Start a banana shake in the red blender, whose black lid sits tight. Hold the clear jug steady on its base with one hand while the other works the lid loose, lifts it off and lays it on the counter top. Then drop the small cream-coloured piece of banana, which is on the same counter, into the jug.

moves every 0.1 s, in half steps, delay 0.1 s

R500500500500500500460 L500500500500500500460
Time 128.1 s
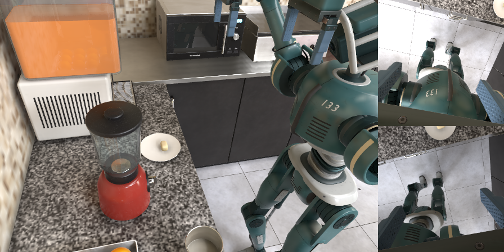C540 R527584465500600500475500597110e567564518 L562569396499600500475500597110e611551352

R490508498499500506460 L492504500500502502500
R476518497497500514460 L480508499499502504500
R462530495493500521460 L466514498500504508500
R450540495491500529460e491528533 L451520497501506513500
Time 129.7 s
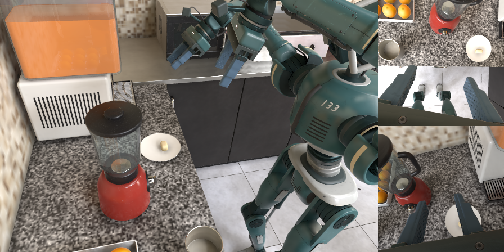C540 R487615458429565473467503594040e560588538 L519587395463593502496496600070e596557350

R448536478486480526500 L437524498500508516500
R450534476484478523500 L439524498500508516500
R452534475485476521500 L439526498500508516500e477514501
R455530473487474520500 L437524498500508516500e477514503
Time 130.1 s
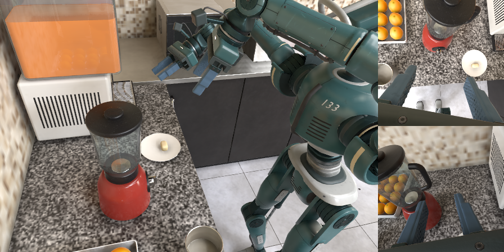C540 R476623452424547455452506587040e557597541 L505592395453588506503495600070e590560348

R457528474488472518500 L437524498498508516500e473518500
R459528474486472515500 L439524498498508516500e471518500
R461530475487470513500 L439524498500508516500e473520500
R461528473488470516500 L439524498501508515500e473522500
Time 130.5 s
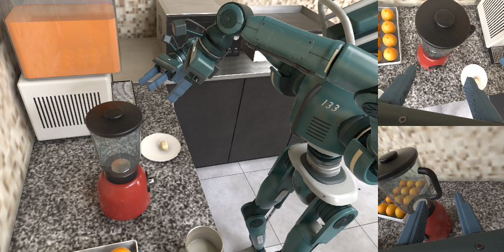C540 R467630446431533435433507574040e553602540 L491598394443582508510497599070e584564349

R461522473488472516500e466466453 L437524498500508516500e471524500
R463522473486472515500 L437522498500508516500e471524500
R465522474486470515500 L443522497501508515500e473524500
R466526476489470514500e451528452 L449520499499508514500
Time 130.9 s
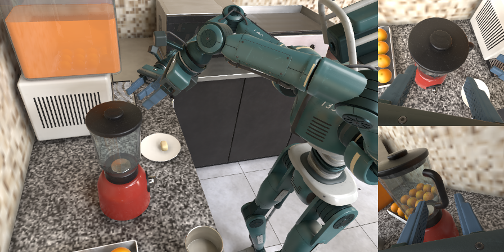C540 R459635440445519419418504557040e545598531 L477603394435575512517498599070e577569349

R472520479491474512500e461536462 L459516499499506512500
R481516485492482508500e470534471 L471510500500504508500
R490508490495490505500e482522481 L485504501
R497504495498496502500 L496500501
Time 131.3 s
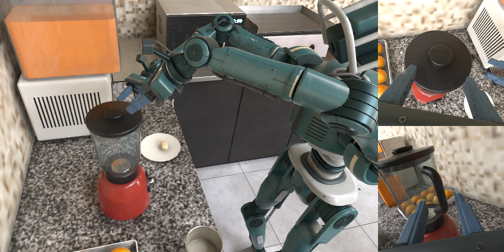C540 R453640436459510409409500541040e536604522 L469606394430570515521500598070e573573350

hold
hold
R498500498 L496502499
R491504475e489514487 L477510503
R482508453e478522470 L457522507
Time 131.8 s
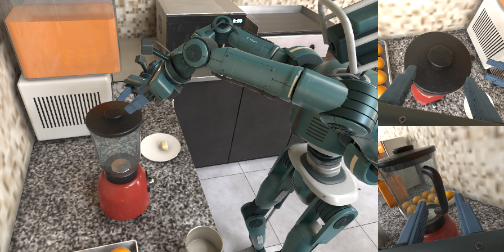C540 R453640436460509409409500541040e535606521 L468606394430570515521500598070e572574350

R476512445 L447530508
R477510446 L447532508
R482504453 L459528509
R486502464500500500460 L472524506
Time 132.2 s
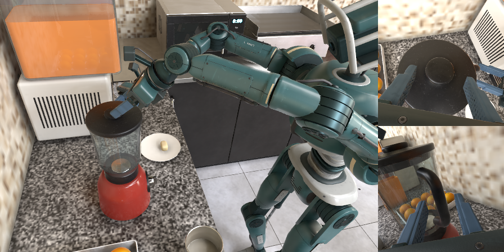C540 R449642424460509409409500540040e530610512 L458612396430570515521500598070e564582357

R490502479 L479522503
L483522504
L491514504
L498504502
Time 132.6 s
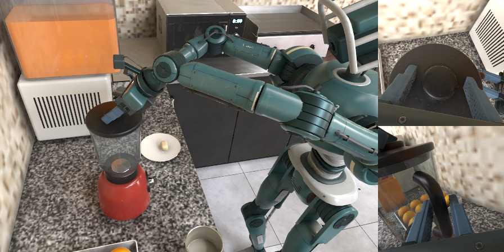C540 R446643419460509409409500540020e528611507 L452617397430570515521500598070e560588361

hold
L500500500500500500460
L500500500500500500460
L500500500500500500460
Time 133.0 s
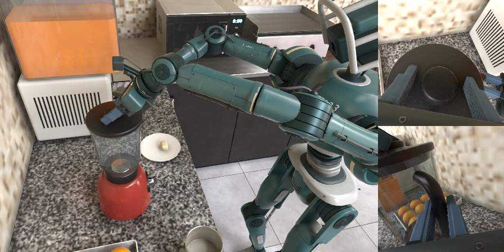C540 R446643419460509409409500540018e528611507 L452618397430570515521500598065e560588361

L500500500500500500460
L500500500500500500490
L500500500500500500490
L500500500500500500490
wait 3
L500500500500486502500
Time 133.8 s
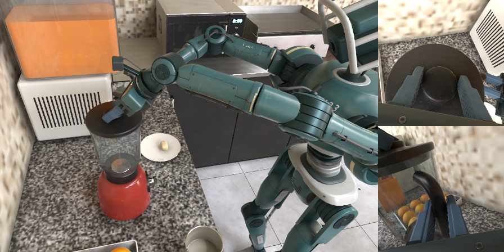C540 R446643419460509409409500540018e528611507 L452618397430570515521500598051e560588361

L500498500500474502500
L500496500500468500500
L500490498500468500500
L500476498500478500500
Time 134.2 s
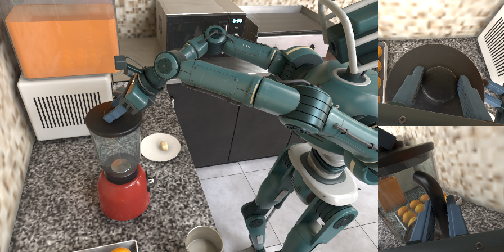C540 R446643419460509409409500540018e528611507 L452617397428569503505500600051e560586366

L500464498500488500500
L500460500
L500462502
L500476500
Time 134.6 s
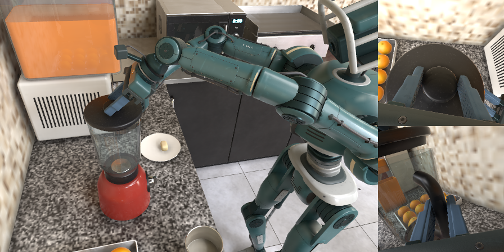C540 R446643419460509409409500540018e528611507 L452611396428570495493500600051e560586372

hold
hold
L525496499
L556492498
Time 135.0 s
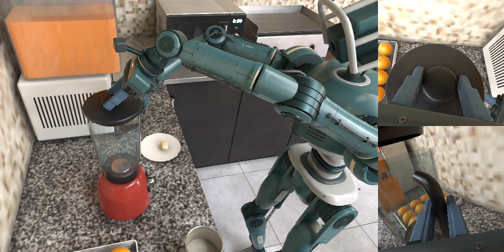C540 R446643419460509409409500540018e528611507 L452608396428570495493500600051e560586373

L582490492e557430431
L596492493e566432435
L602496494
L604500495
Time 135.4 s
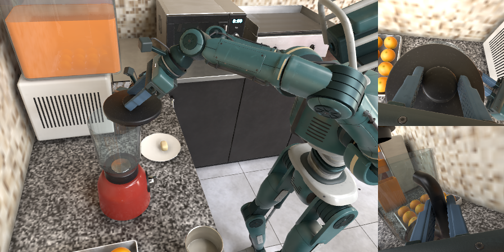C540 R446643419460509409409500540018e528611507 L468606395428569495493500600051e572571360

L600520492
L590544492
L572568492e527496461
L555586492e500518455
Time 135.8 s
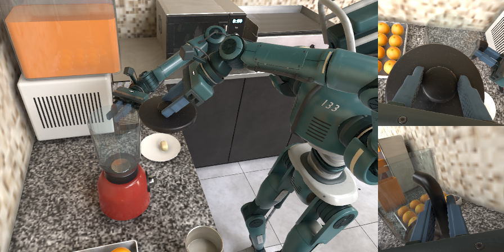C540 R446643419460509409409500540018e528611507 L489611393428569496494500600051e587561350

L539596492e486522470
L528600494
L520604494e467528492
L512604492e455544484
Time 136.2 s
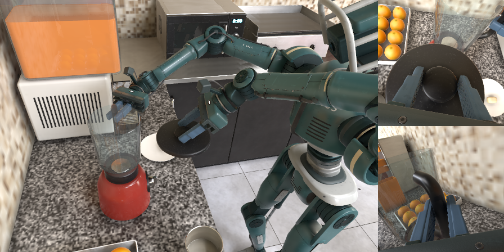C540 R446643419460509409409500540018e528611508 L499631392428569495493500600051e586565343

L506604491500498498500e450552487
L503604495e445568481
L501602496e447574482
L499602494e451580483
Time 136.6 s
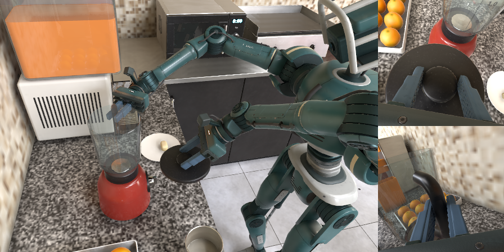C540 R446643419460509409409500541018e528611508 L500654390429570495493500600051e575577340

L501602494e455588482
L501602494
L501602494e465592492
L501600496e472598487
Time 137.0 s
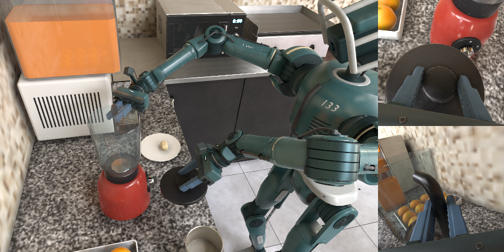C540 R446643419460509409409500540018e528611508 L500678389428570495493500600051e564595337

L501586496
L501564496
L502548498
L502538500
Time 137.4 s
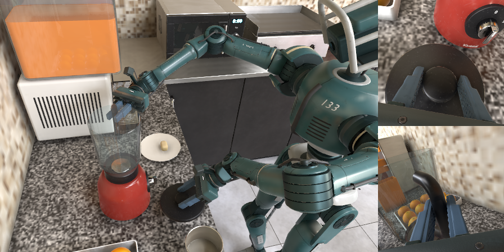C540 R446643419460509409409500540018e528611508 L500697388428570495493500600051e560612335

L500532500
L500528500
L502518500
hold
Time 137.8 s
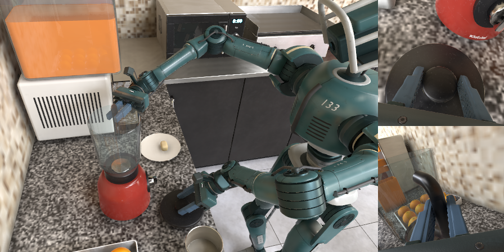C540 R446643419460509409409500541018e528611508 L500703388428569495493500600051e559618336

hold
L502508498
R500498498500500500518 L502504498500500498515
hold
hold
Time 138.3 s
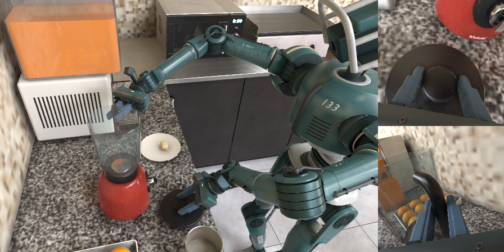C540 R447642419459509409409500541022e528611508 L500704388428569495493500600053e559618336

hold
R499502504 L500498500
R509500525 L504478501
R522498548500500500537 L510452500
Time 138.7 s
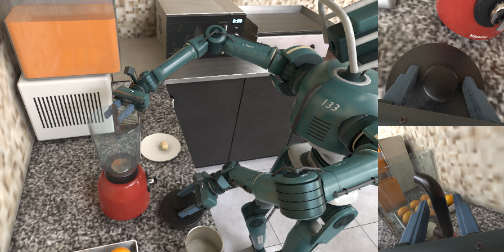C540 R447642419459509409409500541036e528611508 L500704388428569495493500600066e559618336

R535506570505506497500 L520428501
R544520576512512492500 L527416500500500500534
R545532562517518488500 L538414496e531426480
R543540547522522484500 L549418493
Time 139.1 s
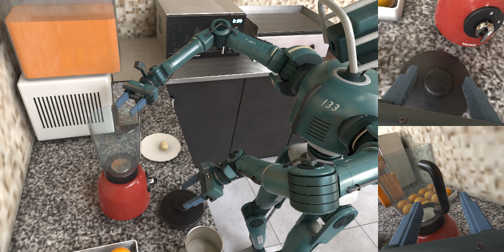C540 R454644433455514412411501545059e535608522 L504690388428569495493500600071e562608333

R540542540524522485500 L556426490
R536542539522522484500 L554432490
R535544537522520483500 L545446492
R533544534521520480500 L532464493
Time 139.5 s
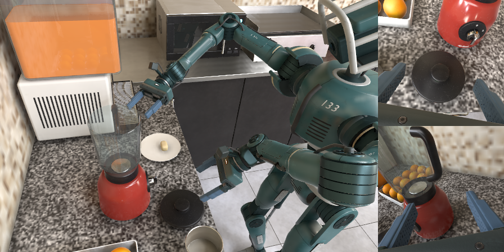C540 R463653443444533424420502560073e544606533 L516672386428569495493499600100e571594328

R530544529521520478500 L515482497
R528544529521518478500e507476497
R525544526519518478500e503484497
R525546526518518475500e499488494
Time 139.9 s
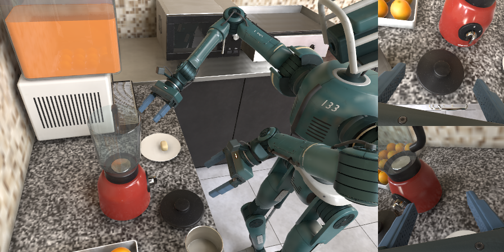C540 R470662450440553440431503572073e547601534 L520667385428569495493500600100e574591326

R524542522518516473500e496490491
R524540520520516474500e492496490
R524542520518516473500e489500487
R522542519516516473500e487504487
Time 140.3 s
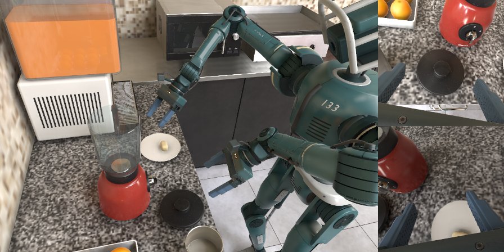C540 R475672455445572457442504581073e547599533 L520668385428569495493500600100e574591326

R520540519516514473500e485508486
R519538517518514473500e481516485
R519540517518516473500e479516483
R521540517516516473500e480516481
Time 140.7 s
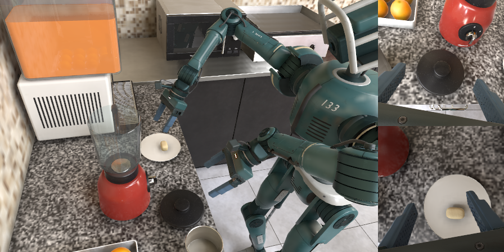C540 R480680459458586473452504588073e543601530 L520668385428569495493500600100e574591326

R521536517516514473500e480518481
R521534517516514475500e481520483
R515528514513512480500e485520486
R512520509509508486500e488514489
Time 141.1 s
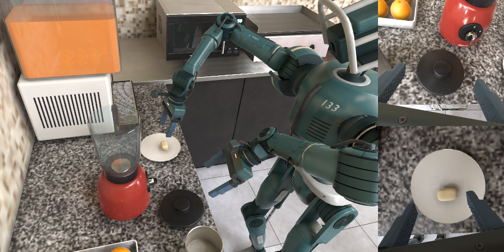C540 R485689463474596488464501593073e539605526 L520668385428569495493500600100e574591326

R507510504504504493500
hold
hold
hold
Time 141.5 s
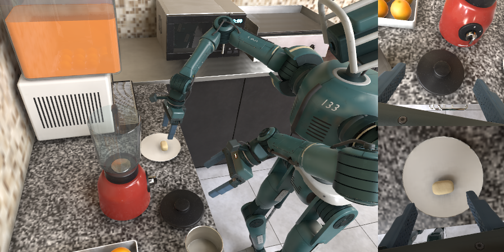C540 R486691464480598493467500595073e537607524 L520668385428569495493500600100e574591326

R494522501500500500490e494522499
R488542499500502500500e487538493
R486554499 L500500500
R486552497500502500500
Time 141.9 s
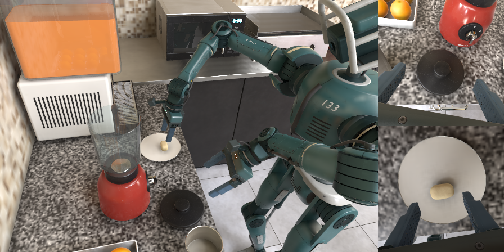C540 R485697464480598493468500595063e536611524 L520668385428569495493500600100e574591326

R490548498
R494542499e493530494
R498538500e496534499
R500532502
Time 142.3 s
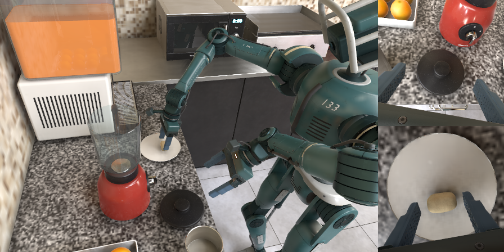C540 R483708464481598494469500595063e533617521 L520668385428569495493500600100e574590326

R500518500
hold
hold
R500500500500500500460
R500500500500500500460
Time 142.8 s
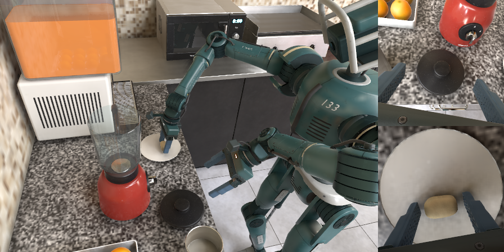C540 R483711464480598493469500595063e533621521 L520668385428569495493500600100e574591326

R500500500500500500460
R500500500500500500460
R500500500500500500460
R500500500500500500490
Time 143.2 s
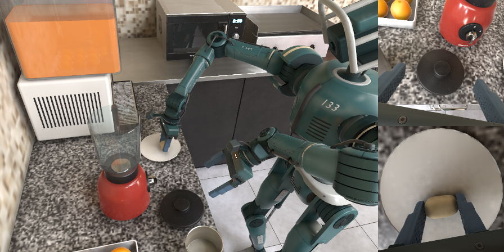C540 R483711464480598493469500595044e533621521 L520668385428569495493500600100e574591326

R500500500500500500490
R500500500500500500490
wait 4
R500472500
R500442498
R497418487499498504500
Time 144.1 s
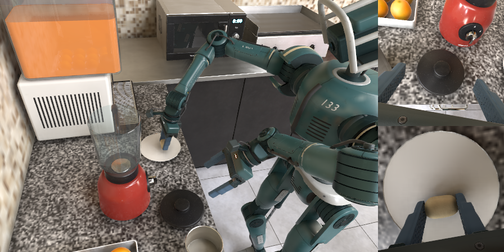C540 R483707464480598493469500595043e533620521 L520668385428569495493500600100e574591326

R492406473497498505500
R488402462496496507500
R483402457496494509500
R484404453496494509500e498458481
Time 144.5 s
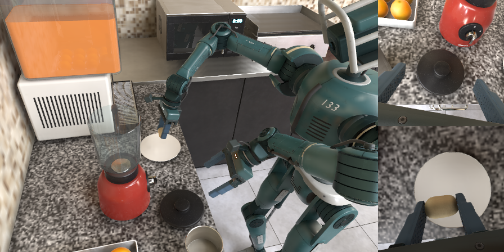C540 R481687458475596491466501594043e535612523 L520668385428569495493500600100e574591326

R484404453496494509500e499454477
R484404453496494509500
R484404455495494511500
R484404455495494511500
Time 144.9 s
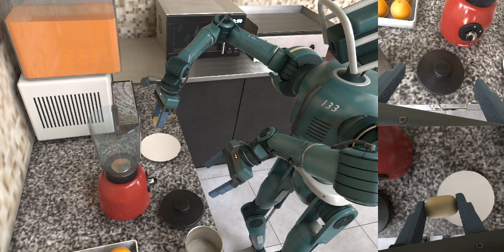C540 R477665447469594486462501593043e534603518 L520668385428569495493500600100e574591326

R484404453496494509500
R482404451496494509500
R482406451495494511500
R481408448495494511500e499464459
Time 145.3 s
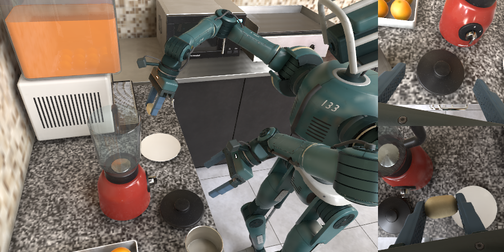C540 R473644437462591482458501591043e534596511 L520668385428569495493500600100e574591326

R479408446494494509500e500464453
R478410442494494509500
R477416439495494511500
R472424432495494511500
